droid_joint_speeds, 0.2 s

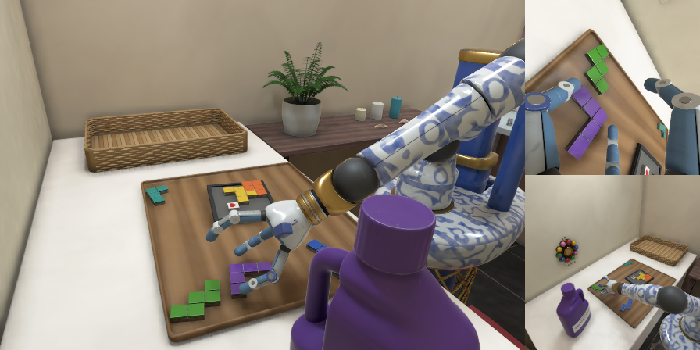R joints -53 48 -61 115 -1 -5 113, 645 -68 65, 69 -45 -57, -24 -88 40, 102, tips 0 -59 147, 51 29 147, -51 30 147. Torso joints 499. Camera 962 347 471, -61 -67 -42, -75 67 2

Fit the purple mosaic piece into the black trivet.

[-0.02, 0.20, 0.00, 0.01, 0.13, -0.10, 0.08, 0.28, 0.000, 0.000, 0.000, 0.000, 0.000, 0.000, 0.000, 0.000, 0.000, 0.000]
